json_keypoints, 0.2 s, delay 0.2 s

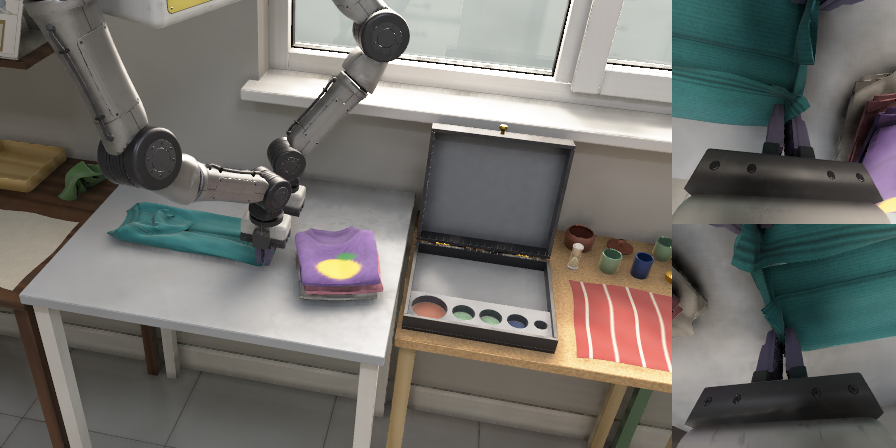R -32 -216 15, 6 8 -100, 93 36 8, 8. L -74 -107 16, 7 -3 -100, -93 -36 -5, 6. Base. Camera -790 835 895, 42 -72 -56, -85 -53 4
{"right": {"points": [-38.3, -225.3, 134.6, -44.6, -220.9, 14.0, -18.6, -211.0, 16.2]}, "left": {"points": [-82.0, -102.8, 135.2, -85.7, -111.2, 14.9, -61.6, -102.0, 16.3]}, "base": [0.0, 0.0, 0.000]}

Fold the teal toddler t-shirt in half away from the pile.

{"right": {"points": [-34.8, -224.4, 131.7, -41.3, -220.1, 11.2, -15.9, -210.4, 13.3]}, "left": {"points": [-79.8, -100.5, 132.2, -84.3, -108.8, 11.8, -59.3, -99.3, 13.2]}, "base": [0.0, 0.0, -0.001]}
